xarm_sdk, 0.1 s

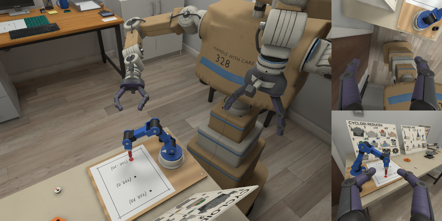R 483 -196 923, 71 68 -18, 69 -72 0, 50, tips 0 -34 146, 0 32 146. L 368 177 1025, 0 0 -100, 0 -100 0, 126, tips 0 75 146, 0 -74 147. Base. Camera 847 296 1422, -57 -51 -65, -67 74 0
right.set_servo_cartesian([482.6, -196.1, 923.4, 179.9, -79.8, 43.7])
right.set_gripper_position(336)
right.move_thumb(0.0, -34.0, 145.9)
right.move_index(0.0, 32.4, 146.3)
left.set_servo_cartesian([368.4, 176.8, 1025.0, -180.0, 0.2, 0.0])
left.set_gripper_position(850)
left.move_thumb(0.0, 74.6, 146.0)
left.move_index(0.0, -74.0, 146.6)
base.move(0.0, 0.0, 0.0)

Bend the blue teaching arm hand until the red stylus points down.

right.set_servo_cartesian([476.2, -201.9, 930.0, 180.0, -80.0, 43.8])
right.set_gripper_position(338)
right.move_thumb(0.0, -34.5, 145.6)
right.move_index(0.0, 32.4, 146.2)
left.set_servo_cartesian([368.7, 177.0, 1025.0, -180.0, 0.1, 0.0])
base.move(-0.1, 0.0, 0.0)
